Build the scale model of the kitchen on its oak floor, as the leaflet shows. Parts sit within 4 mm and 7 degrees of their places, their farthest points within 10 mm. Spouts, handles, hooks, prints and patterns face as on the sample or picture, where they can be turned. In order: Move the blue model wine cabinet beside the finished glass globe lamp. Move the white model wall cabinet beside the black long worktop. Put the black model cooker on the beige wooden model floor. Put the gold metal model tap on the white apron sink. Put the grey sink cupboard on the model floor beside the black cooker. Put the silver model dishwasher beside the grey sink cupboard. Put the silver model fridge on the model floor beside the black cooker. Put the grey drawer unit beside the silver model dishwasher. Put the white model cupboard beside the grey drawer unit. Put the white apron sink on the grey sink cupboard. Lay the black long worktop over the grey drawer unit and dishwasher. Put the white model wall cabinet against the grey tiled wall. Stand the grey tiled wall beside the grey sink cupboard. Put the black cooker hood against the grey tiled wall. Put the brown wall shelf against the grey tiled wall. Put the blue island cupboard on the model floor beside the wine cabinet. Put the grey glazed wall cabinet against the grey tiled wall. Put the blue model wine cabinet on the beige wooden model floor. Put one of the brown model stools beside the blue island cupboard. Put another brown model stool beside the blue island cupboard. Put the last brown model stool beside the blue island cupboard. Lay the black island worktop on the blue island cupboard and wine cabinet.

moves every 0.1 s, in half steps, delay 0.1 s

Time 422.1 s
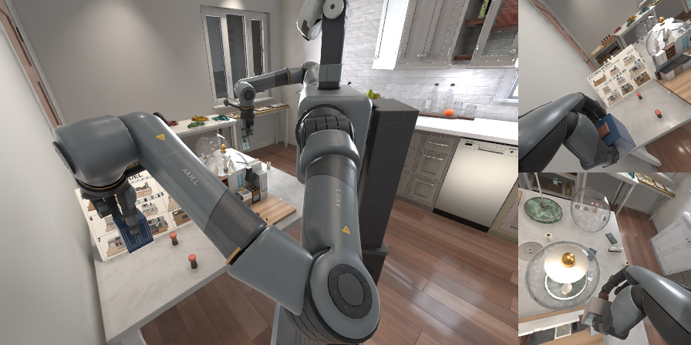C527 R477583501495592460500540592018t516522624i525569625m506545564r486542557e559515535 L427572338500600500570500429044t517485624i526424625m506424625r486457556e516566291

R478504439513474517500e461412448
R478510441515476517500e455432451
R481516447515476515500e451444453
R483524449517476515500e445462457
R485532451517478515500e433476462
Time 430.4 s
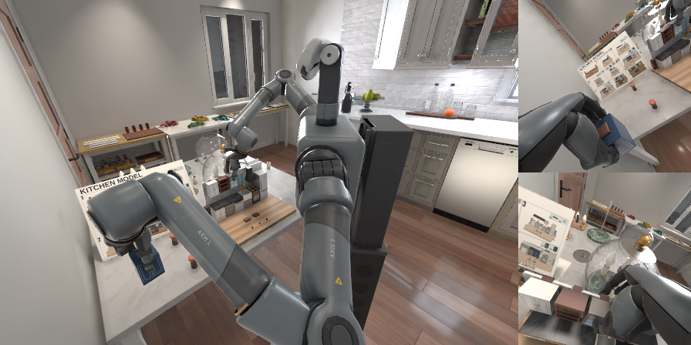C527 R461618476485597482454509588021t515519623i525567624m506545564r486542557e527522519 L428597338500600500570500429044t517485624i526424625m506424625r486457556e517590291

R502502500502500500500t500499500i500502500
Rt501496499i501506500m500500502r500499501
Rt501492500i501511501m500499505r500499505
R500500500t501494500m500500506r500499505
Rt501498500m500500506r500499509
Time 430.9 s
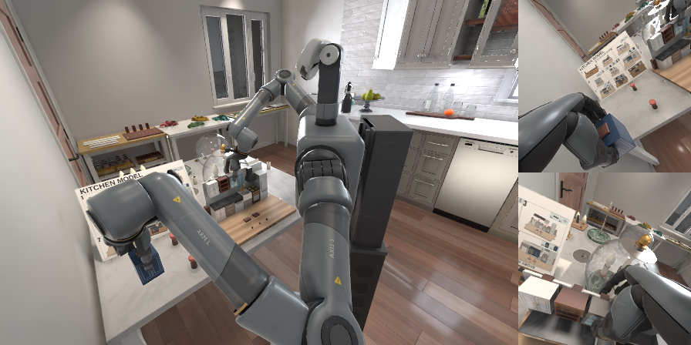C527 R461619476485597483454508588029t516514623i526574625m506544566r487541558e527522519 L428597338500600500570500429044t517485624i526424625m506424625r486457556e517590291

Rm500500506
Rt500501500r500500504
hold
Rm500500501
R500492500m500500501e500498504 L500492500e500492500
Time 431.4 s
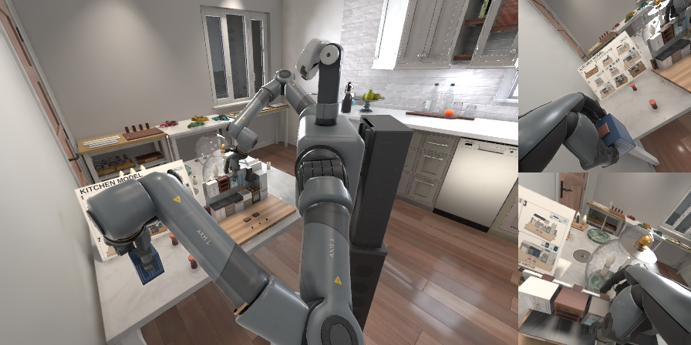C527 R461619476485597483454508588034t517512623i527580625m506544574r487541567e527522519 L428597338500600500570500429044t517485624i526424625m506424625r486457556e517590291

R500478500m500500501e500482504 L500476500e500478500
R500464502e502466502 L500462502e500462500
R502452502e504458502 L502450502e498456500
R502446500e506456502 L502446500e496454500
R502454500e502458500 L500452500e498456500
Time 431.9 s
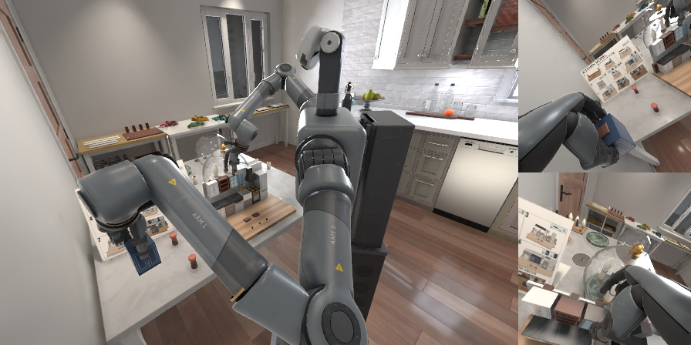C527 R461609476485597483454508588033t517512623i527580625m506544575r487541567e528516519 L428588339500600500570500429044t517485624i526424625m506424625r486457556e516583291

R500460500e500458500 L500458500e500458500
R500460500e500458500 L500460500e502460500
R500460500e500458500 L500462500e502460500
R500460500e500460500 L500460500e500460500
R500464500e498462500 L502462500e500462500
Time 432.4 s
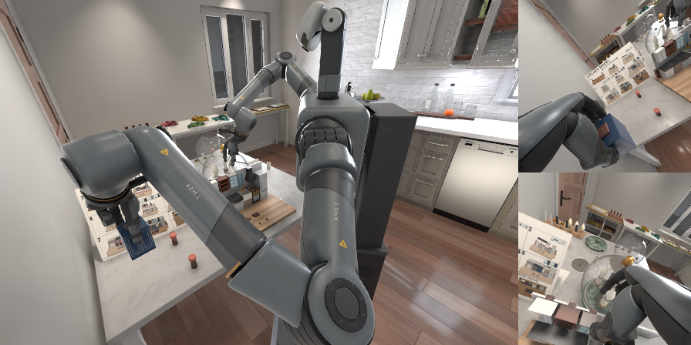C527 R461598476485597483454508588033t517512623i527580625m506544575r487541567e528504519 L427576338500600500570500429044t517485624i526424625m506424625r486457556e516571291

R500474500e494464498 L502472500e504466502
R500488500e492476499 L500486500e506480502
Re496492498
R500500500
hold
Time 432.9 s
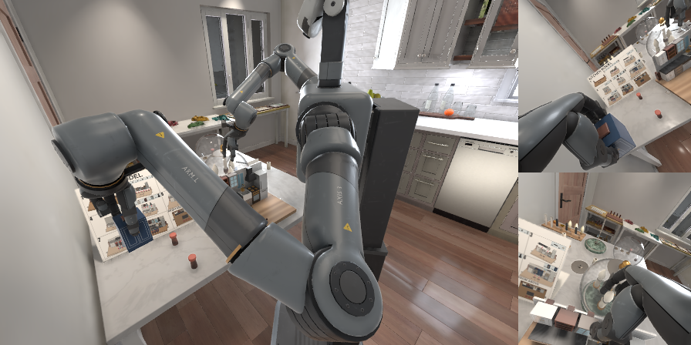C527 R461593476485597483454508588033t517512623i527580625m506544575r487541567e527497519 L428572338500600500570500429044t517485624i526424625m506424625r486457556e517565291

hold
hold
Rt500498501i500504500m500500503
Rt500491501i501512501m500503519
Rt500482500i502519500m500522540 L500500500
Rt501479498i502517499m500547544
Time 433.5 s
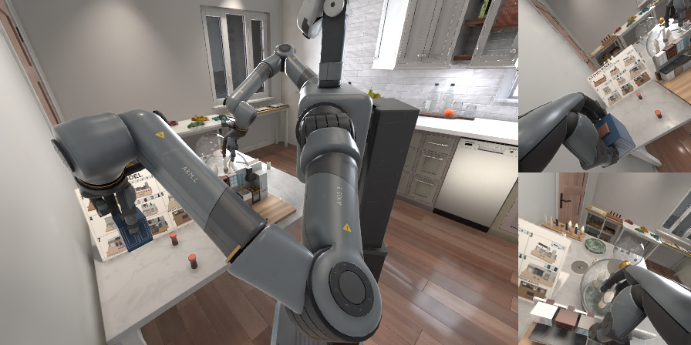C527 R461593476485597483454508588039t516509624i527585626m506543581r487541567e527497519 L428572338500600500570500429044t517485624i526424625m506424625r486457556e516565291

Rt501484498i501514497m500558528
Rt500492498m500535509
Rm500521500
Rm500508499
hold
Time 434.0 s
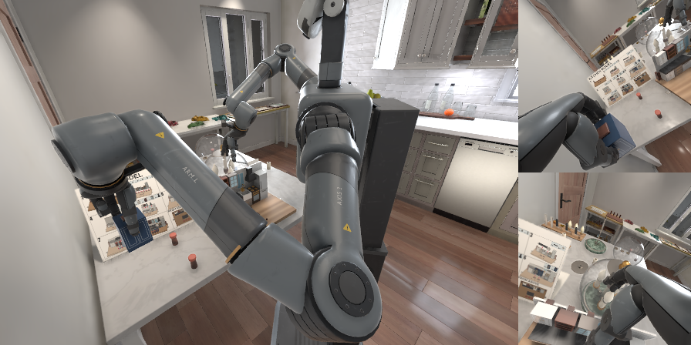C527 R461593476485597483454508588096t517487622i529605624m506604625r487541567e527497519 L428572338500600500570500429044t517485624i526424625m506424625r486457556e517565291

hold
Lt503478496
hold
Rt500504502i500499501m500499500
R500490500t500513502i499493501m500494500
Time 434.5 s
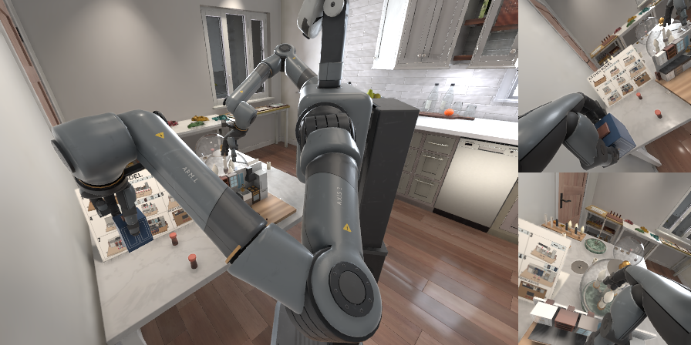C527 R461593476485597483454508588096t517488622i529605624m506607625r487541567e527497519 L428572338500600500570500429044t517485624i526424625m506424625r486457556e517565291

R502476500t500517502i499489501m500488500
R502460500t500511500i499487500m500488500
R502450498t500505500i499490500m500488500
R500454496i500496500m500495500
R500466498t500501498i500498500m500495500
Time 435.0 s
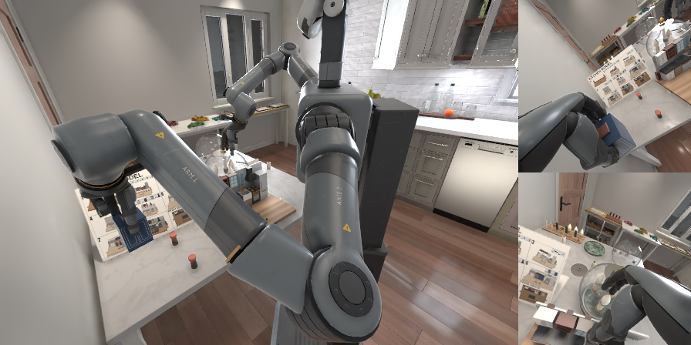C527 R461584475485597483454508588070t517504625i527589625m506591625r487541567e532496520 L428572338500600500570500429044t517485624i526424625m506424625r486457556e517565291

R500482498500500502500t500502500i500496500m500496500r500500499
R500494500t500498500i500501500m500499500
R500498500500500500500t500501500i500501500
R500500500i500501500m500501500
Rr500500501
R500500502500502500500
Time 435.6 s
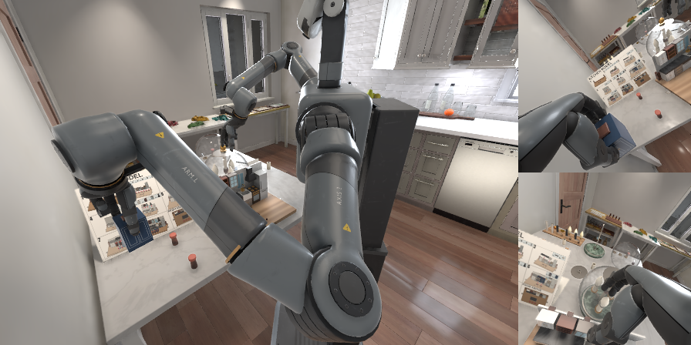C527 R461581475484597483454508588067t517505624i527588625m506589625r487541566e534495521 L428572338500600500570500429044t517485624i526424625m506424625r486457556e517565291

R497498508496508502500
R491496519492516504500
R488494529488526507500e512500507
R485490541483536509500e518498507
R481488551477546511500e525500510 Lt501478496i500511498
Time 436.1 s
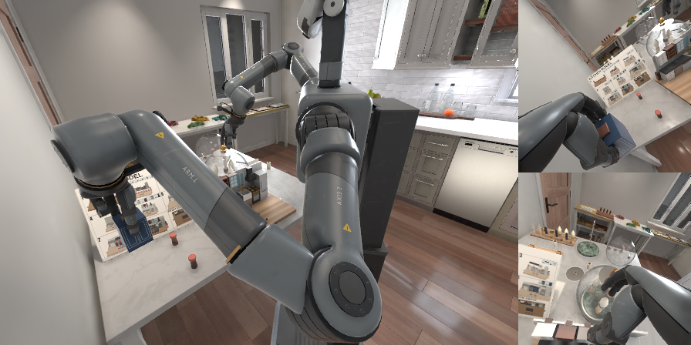C527 R459580478479596480464512593067t517505624i527588625m506589625r487541567e535496522 L428572338500600500570500429044t517485624i526424625m506424625r486457556e517565291

R480486563473556516500e529504512
R477482576467566518500e533506512
R477482586463574520500e537508514
R480482595459582525500e539514516
R484484603456588527500e539518518
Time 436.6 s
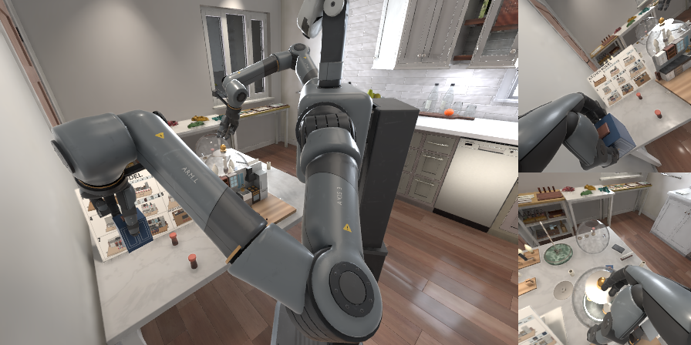C527 R451575499447581475521541589067t517505624i527588625m506589625r487541567e544497525 L428572338500600500570500429044t517485624i526424624m506424625r486457556e517565291

R489486611452594527500e539522520
R495492617448600527500e537528520
R502502620444606528500e535534520
R507514618442608528500e531540520
R513526611439608526500e527544520
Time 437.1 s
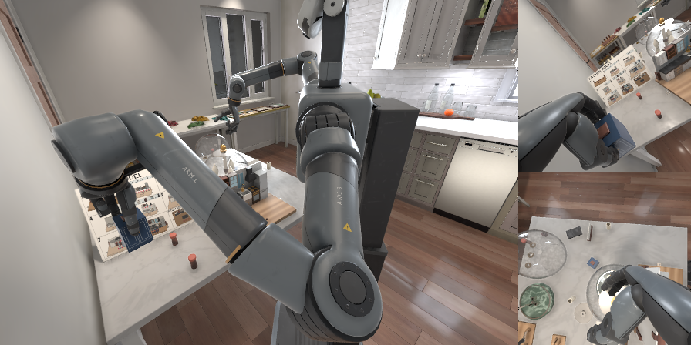C527 R448572532418557508558581512067t517505624i527588625m506589625r487541567e554504531 L428572338500600500570500429044t517485624i526424624m506424625r486457556e517565291

R516538603437608522500e521550521
R520552595435608518500e515554519
R519564583433606514500e509552517
R512568567435602512500e501552516
R511578553436598508500e493554514
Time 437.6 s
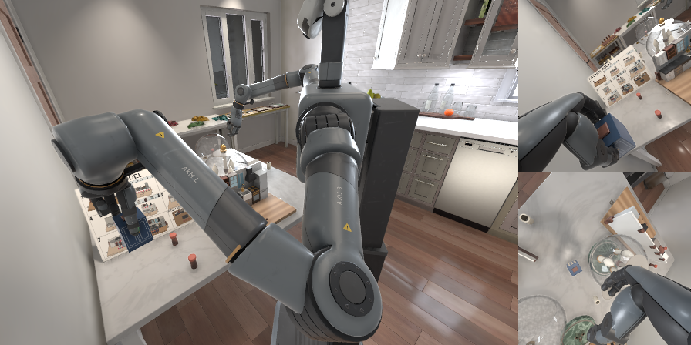C527 R453585559440564549506564424067t517505624i527588625m506589625r487541567e559518536 L428571338500600500570500429044t517485624i526424624m506424625r486457556e517565291

R509582542438592504500e491552511
R502578530440586502500e483550509
R495574520444580500500e474546508
R491572513450574497500e472538504
R486566507456568497500e472534504
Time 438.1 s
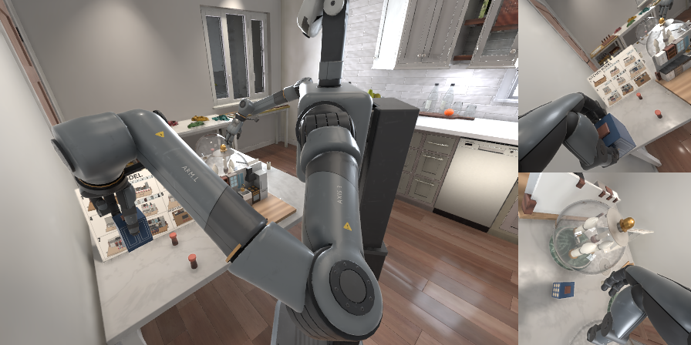C527 R455608568479590538436517425067t517505624i527588625m506589625r487541567e555532539 L428571338500600500570500429044t517485624i526424624m506424625r486457556e517564291

R484556503460560497500e472530502
R484548501466552496500e474526500
R484540499472546496500e476522500
R484534499476538496500e476516498
R486526501480530497500e480514497
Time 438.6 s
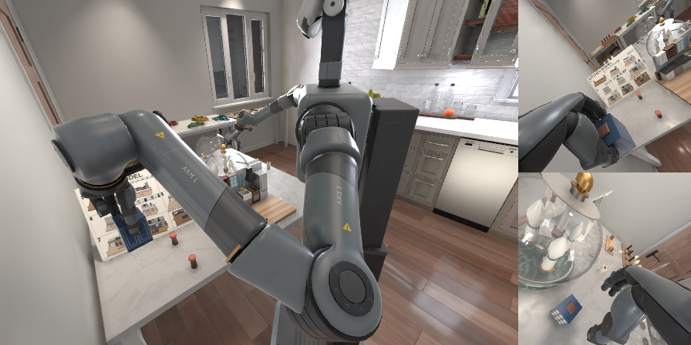C527 R451622568497599511407501464067t517505624i527588625m506589625r487541567e547541540 L428572338500600500570500429044t517485624i526424624m506424625r486457556e517565291

R488518501486526499500e482510501
R492514501490518499500e490508499
R494506500494510498500e492504499
R498502500
hold
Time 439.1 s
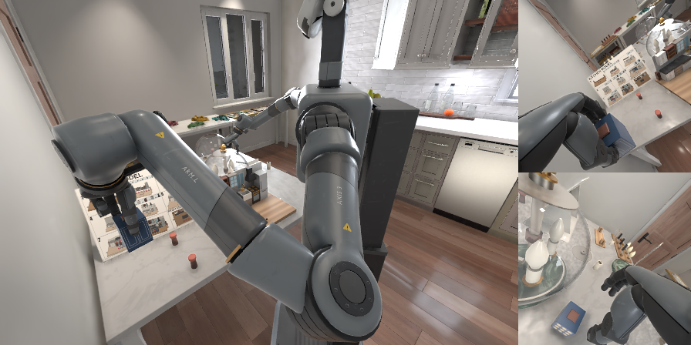C527 R448626567500600500402500481067t517505624i527588625m506589625r487541567e543543539 L428572338500600500570500429044t517485624i526424624m506424625r486457556e517565291

hold
R502514500500500502500
R502528500
R500542500
R500546500
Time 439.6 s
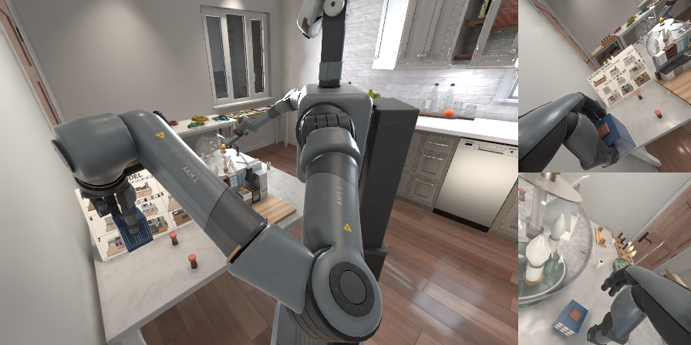C527 R448630567499600500402499481067t517505624i527588625m506589625r487541567e542545539 L428572338500600500570500429044t517485624i526424624m506424625r486457556e517565291

R500542498
R500530500
R500518500
hold
hold
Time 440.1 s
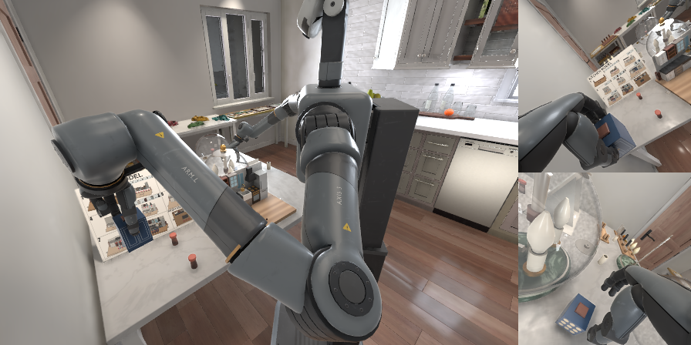C527 R448639567500600500402500481067t517505624i527588625m506589625r487541567e540552538 L428572338500600500570500429044t517485624i526424624m506424625r486457556e517565291

hold
R509516483500502500500
R518534469
R514550475500502500500
R507556492
R502550498
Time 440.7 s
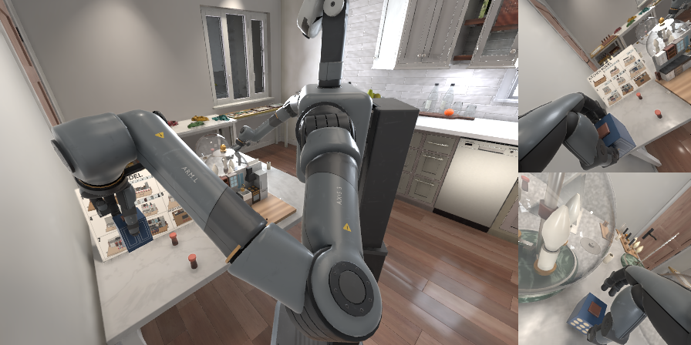C527 R451645563500600500402500482067t517505624i527588625m506589625r487541567e542554537 L428572338500600500570500429044t517485624i526424624m506424625r486457556e517565291

R498536500
R500522500
R502510500
hold
hold
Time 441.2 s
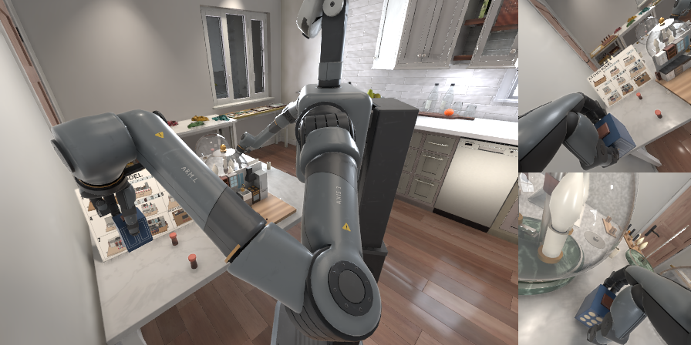C527 R451654563500600500402500482067t517505624i527588625m506589625r487541567e540561535 L427572339500600500570500429044t517485624i526424624m506424625r486457556e517565291

hold
hold
Rt500504500i500496500m500495500
hold
Rt500504500i500496500m500495500
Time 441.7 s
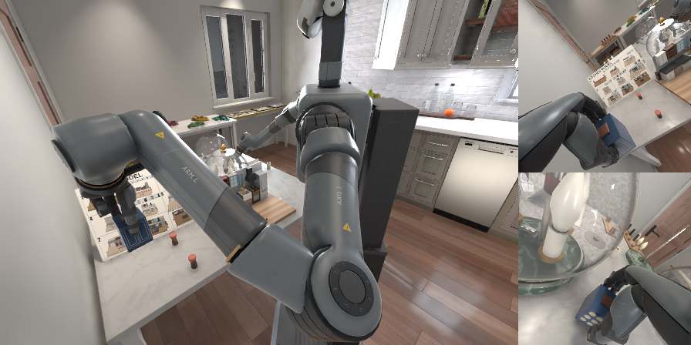C527 R451654563500600500402500482065t517506624i527587625m506587625r487541567e540561535 L428572338500600500570500429044t517485624i526424624m506424625r486457556e517565291

Rt500504500i500496500m500495500
Rt500504500i500495500m500495500
Rt500504500i500495500m500495500
Rt500504500i500495500m500495500
Rt500504500i500495500m500495500
